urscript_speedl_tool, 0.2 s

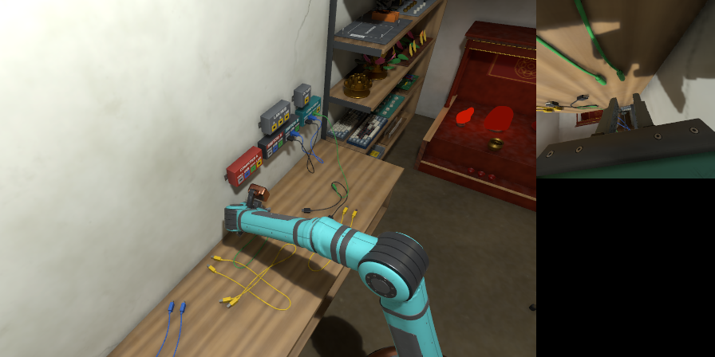R -71 973 862, 37 61 70, -88 0 47, 26. Camera 1037, -4 68 73, 100 6 0

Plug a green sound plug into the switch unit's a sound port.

speedl(in_tool([0.048, -0.004, 0.075, -0.02, -0.02, -0.01]), a=5)
rq_move(194)
